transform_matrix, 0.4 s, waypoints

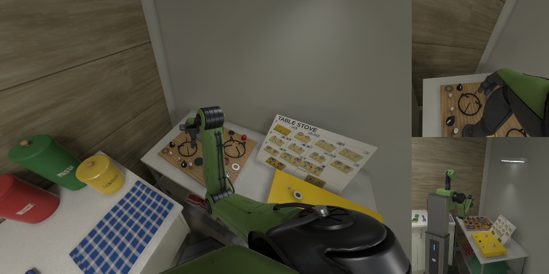R 533 -84 1124, 1 21 -98, 100 -3 1, 76, tips 15 0 124, 24 89 126, 6 93 125, -10 40 67. Base. Head -18 48. Camera 125 -24 1581, 64 -21 -74, -31 -95 0
matrix: 0.024 1.000 0.011 0.533 0.978 -0.026 0.205 -0.084 0.206 0.006 -0.979 1.124; gripper: 0.076; thumb: 0.015 0.000 0.124; index: 0.024 0.089 0.126; middle: 0.006 0.093 0.125; ring: -0.010 0.040 0.067
base: 0.000 0.000 0.000
head: -0.315 0.838

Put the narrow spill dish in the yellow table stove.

matrix: 0.057 0.998 0.007 0.515 0.995 -0.058 0.084 -0.138 0.084 0.003 -0.996 1.044; gripper: 0.040; thumb: 0.015 0.021 0.124; index: 0.024 0.070 0.126; middle: 0.006 0.073 0.125
head: -0.311 0.838
